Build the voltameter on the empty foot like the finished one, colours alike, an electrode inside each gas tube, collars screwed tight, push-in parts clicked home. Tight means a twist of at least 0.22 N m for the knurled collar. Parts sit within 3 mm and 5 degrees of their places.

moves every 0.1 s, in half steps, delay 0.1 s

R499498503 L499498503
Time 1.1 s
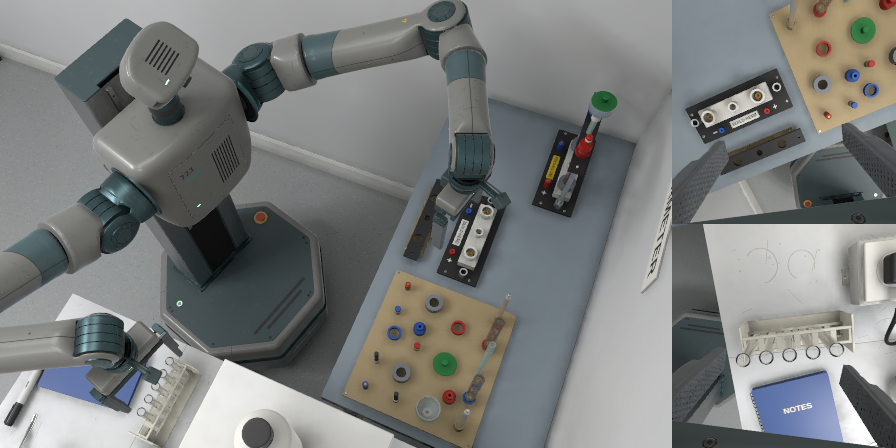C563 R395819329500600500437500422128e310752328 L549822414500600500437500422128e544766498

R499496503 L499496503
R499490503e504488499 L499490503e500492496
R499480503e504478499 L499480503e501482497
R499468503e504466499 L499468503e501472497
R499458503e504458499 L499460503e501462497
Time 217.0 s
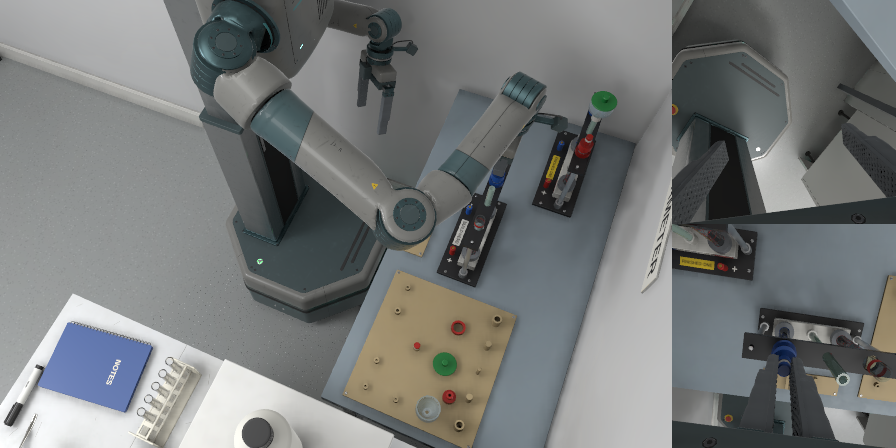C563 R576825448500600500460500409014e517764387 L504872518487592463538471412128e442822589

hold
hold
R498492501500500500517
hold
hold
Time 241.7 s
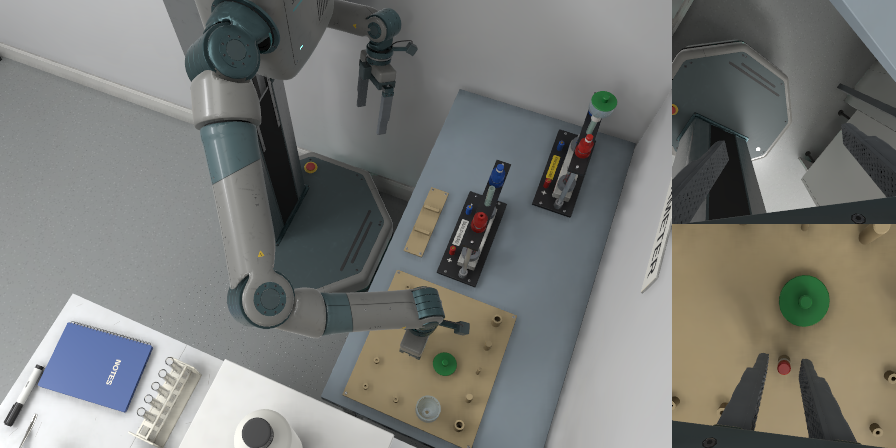C563 R529882363500600500460500409035e454774355 L504872518487592463538471412128e442822589

hold
R498498501
R498498501500500500465
hold
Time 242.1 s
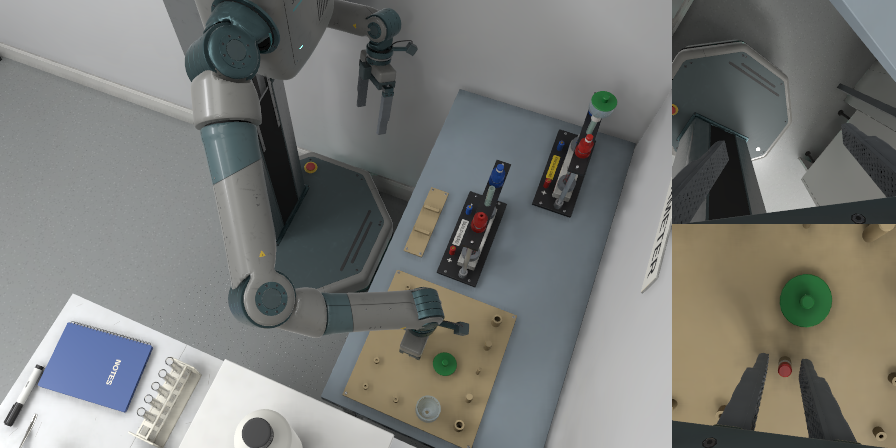C563 R529883363500600500460500408032e454775355 L504872518487592463538471412128e442822589

hold
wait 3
R500482503
R500462503
R506430511
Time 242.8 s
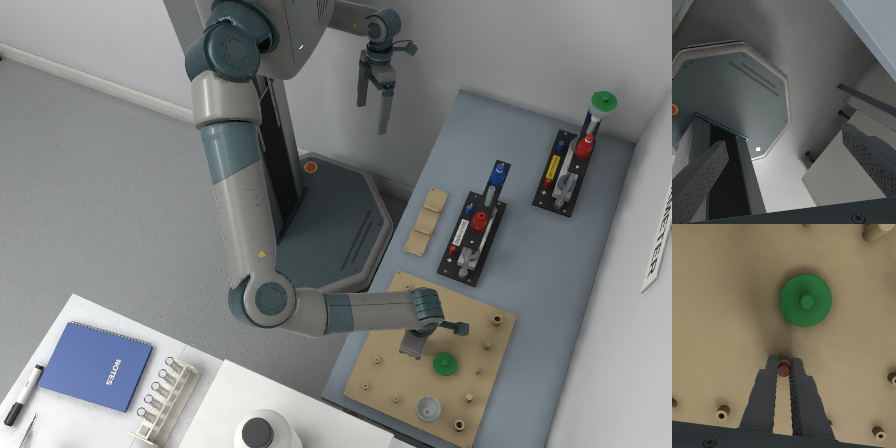C563 R529883363500600500460500408014e454775355 L504872518487592463538471412128e442822589

R513404523
R523390540e508456484
R531388557
R539392571
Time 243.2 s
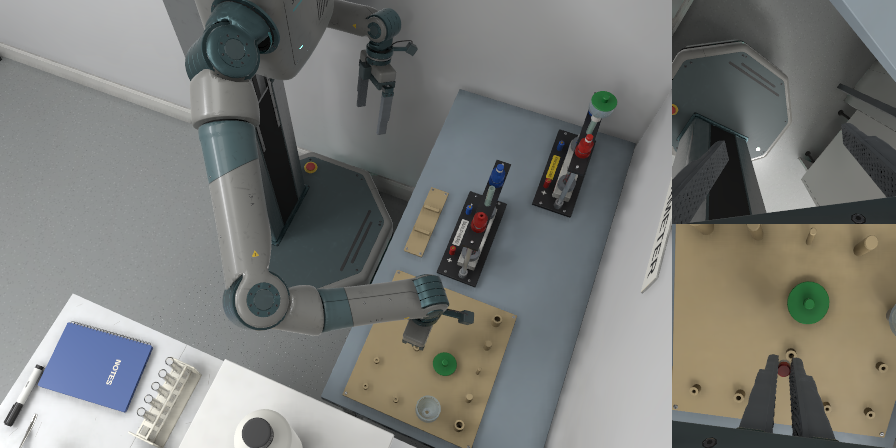C563 R531869366501600500460500409014e453769352 L504872518487592463538471412128e442822589

R544396577
R546400580
R547404585
R550408588
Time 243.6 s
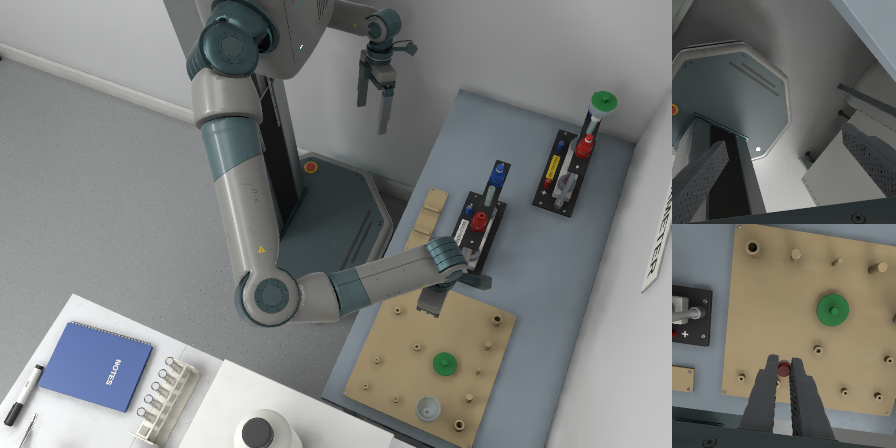C563 R538851378501600500460500409014e460764352 L504872518487592463538471412128e442822589

R551410590
R552412591e584480521
R553414593498500501500e591478526
R554416594e595476533
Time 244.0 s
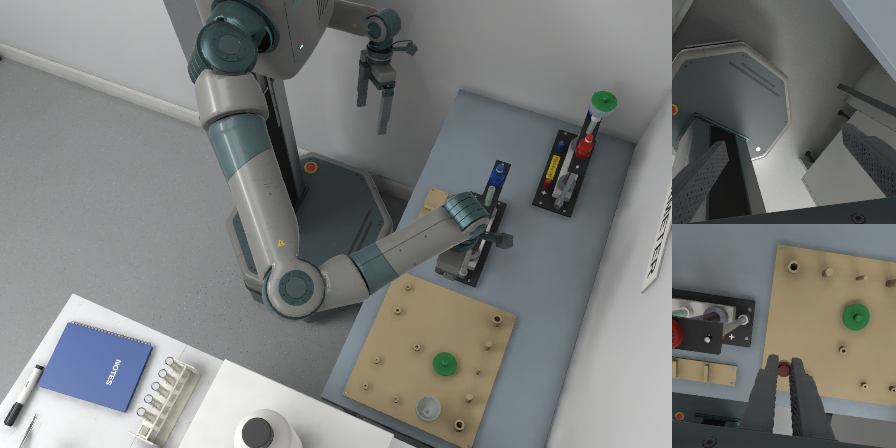C563 R547836393500600500459500409014e472762354 L504872518487592463538471412128e442822589

R553420596
R554424594
R552432591
R543452576
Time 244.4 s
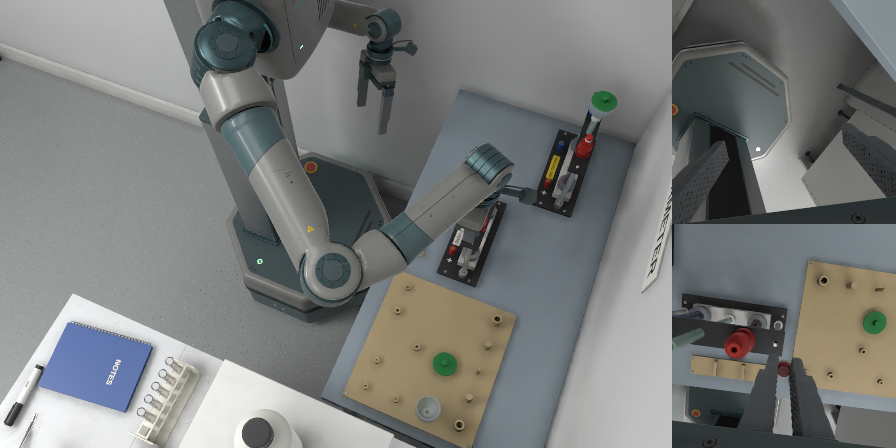C563 R557822409500600499460499409014e488758360 L504872518487592463538471412128e442822589

R531474557
R515502533
R507520515
R501522504
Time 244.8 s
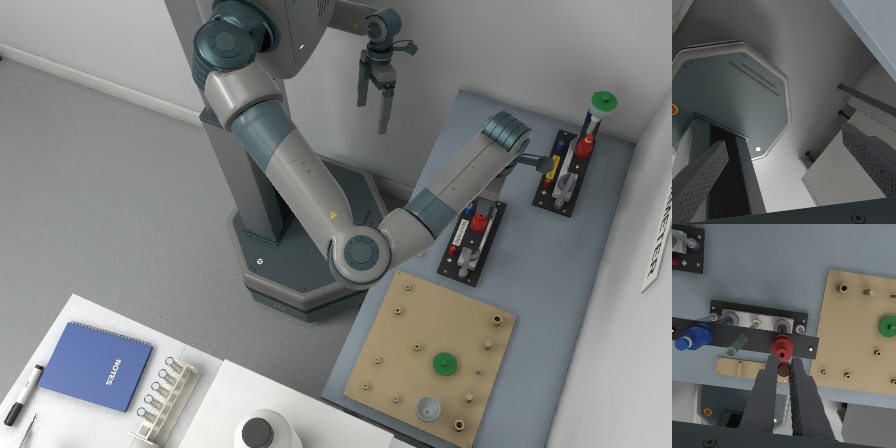C563 R563816419500600499459499409014e498757366 L504872518487592463538471412128e442822589

hold
R497502500
hold
hold
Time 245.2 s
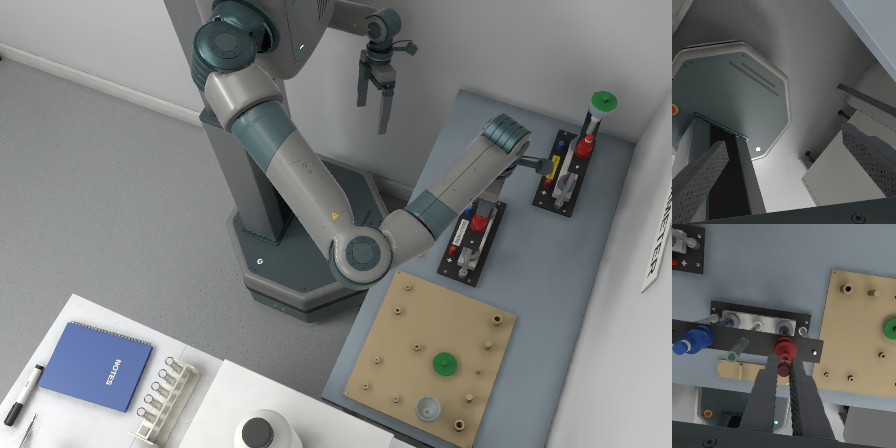C563 R564819420500600500460500409014e498758367 L504872518487592463538471412128e442822589

hold
hold
hold
R498500501
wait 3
R497506500
R497514500
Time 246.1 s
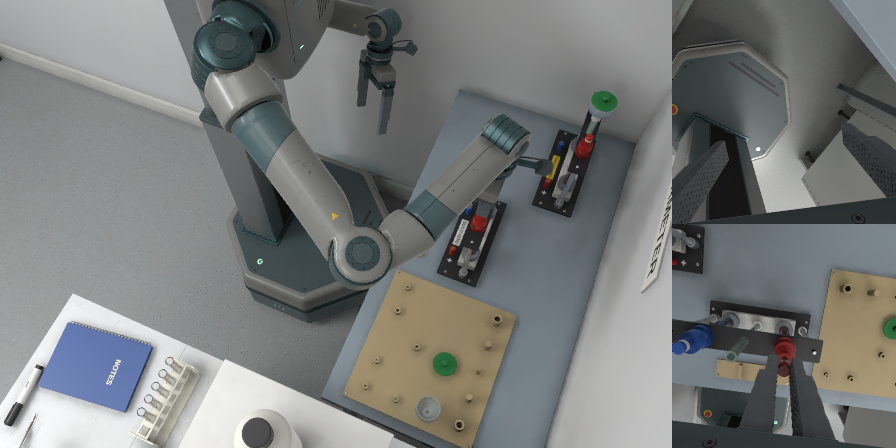C563 R564820420500600500460500409014e498759367 L504872518487592463538471412128e442822589

R496522501
R497524502
R498526501
R498530501
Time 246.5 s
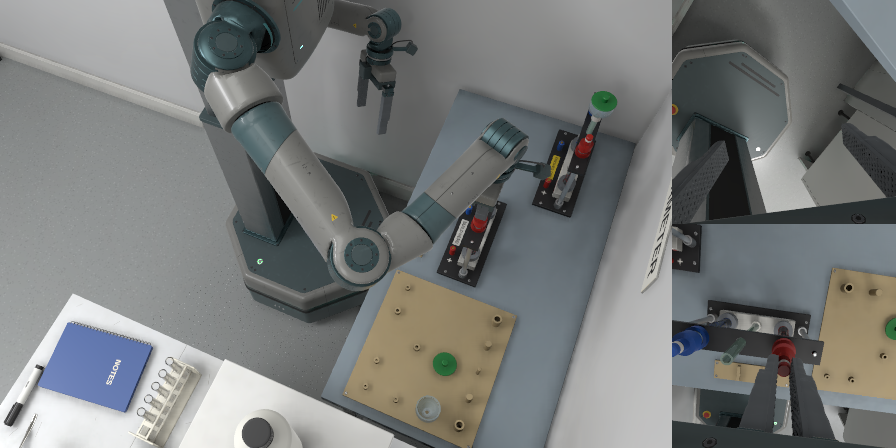C563 R563823419500600500460500409014e497760367 L504872518487592463538471412128e442822589

R498530501
R498528501
R498530501
R498528501
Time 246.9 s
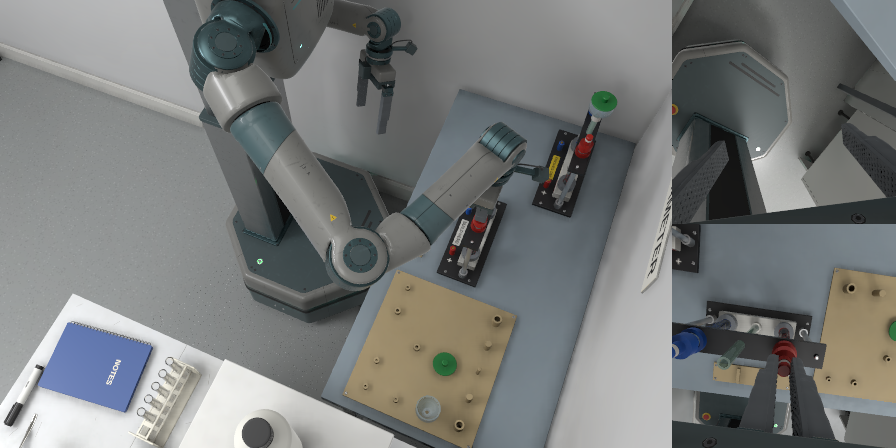C563 R563825419500600500460500409014e497762367 L503872518487592463538470412128e442822589

R497520500
R497512500
R497502500
R498496501
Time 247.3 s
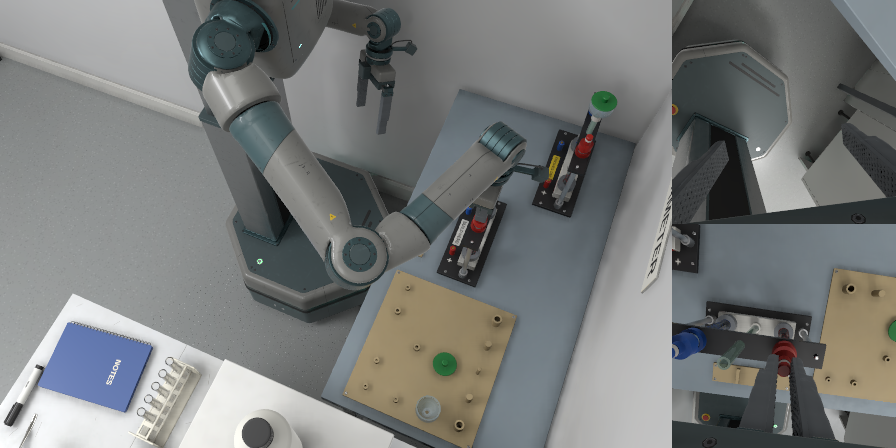C563 R564825419500600499460500409014e497762367 L504872518487592463538471412128e442822589

R498494501
hold
hold
R498494501500500500517
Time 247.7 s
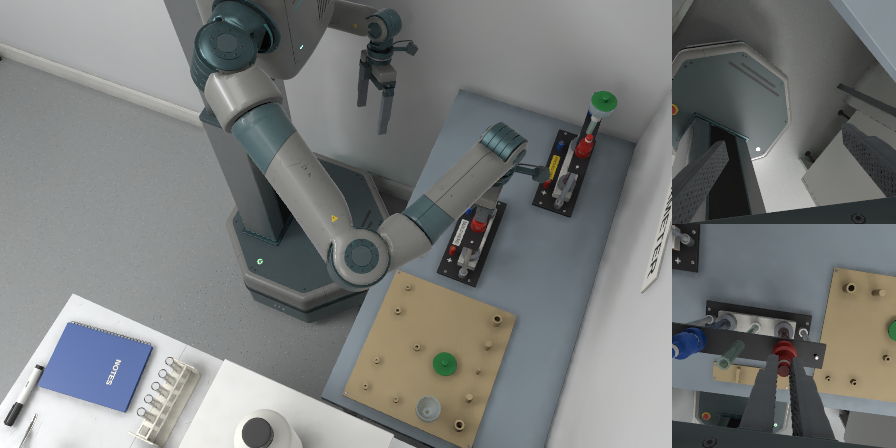C563 R564825419500600500460500409014e497762367 L504872518487592463538471412128e442822589

hold
hold
hold
R498496501
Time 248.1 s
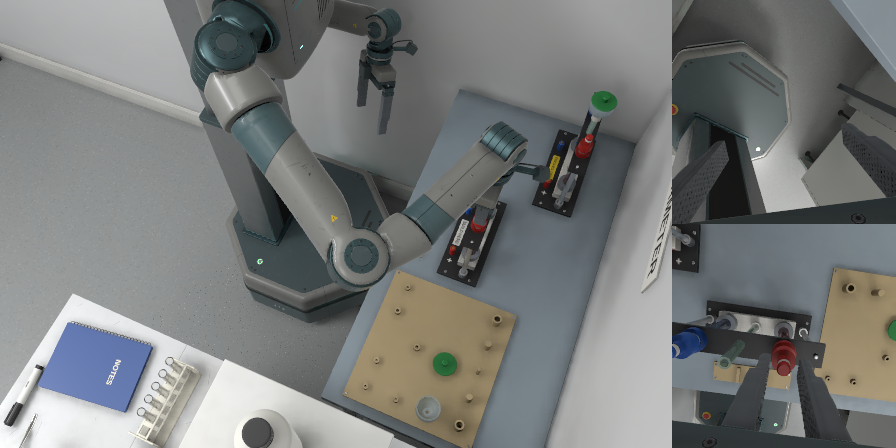C563 R564825419500600500460500409031e497762367 L504872518487592463538471412128e442822589

R497480502e502486496
R497464500e504478495
R493452488e497468487
R488452471
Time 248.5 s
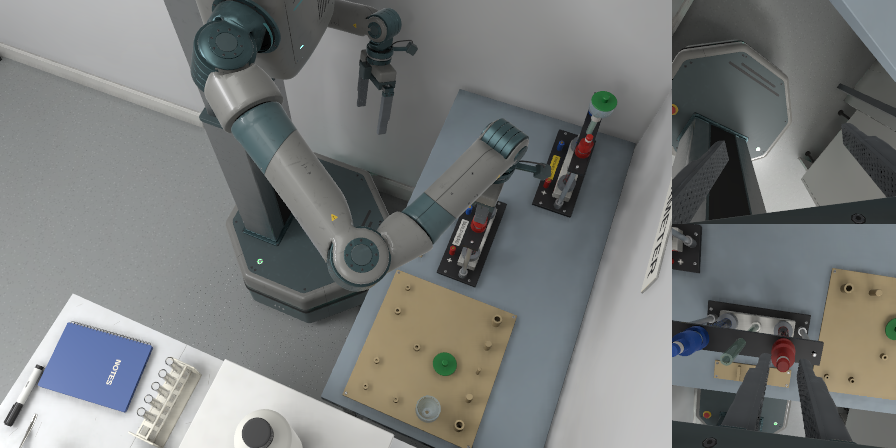C563 R563821419500600500460500409031e497760367 L504872518487592463538471412128e442822589

R478468439
R470492407500500500540
R463514385500498500540
R458532376500498500525
